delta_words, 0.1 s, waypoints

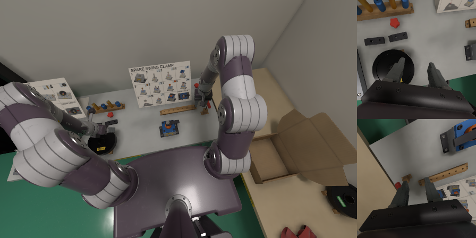R 136 700 463, -1 100 0, -100 -1 0, 42. L -419 732 311, 7 92 38, 99 -1 -15, 60. Base. Camera 904, 0 89 46, 100 0 0

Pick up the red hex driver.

R right 69 down 13 away 31 tipaway 1 ccw 11 L right 0 tipaway 0 B500499500
